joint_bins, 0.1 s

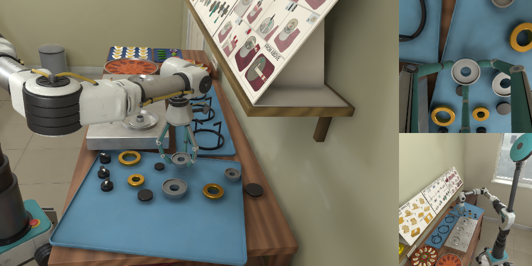R joints 75 91 -75 94 -92 81 -27, 445 -546 46, 8 -3 -100, -86 -52 -5, 57, tips 0 -34 199, 30 18 199, -30 18 199. Torso joints 305. Base. Camera -122 -1160 665, 61 59 -53, 72 -69 8

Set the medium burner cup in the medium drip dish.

128 130 129 130 128 128 129 61 128 128 128 128 128 128 128 128 128 128 128 128 128
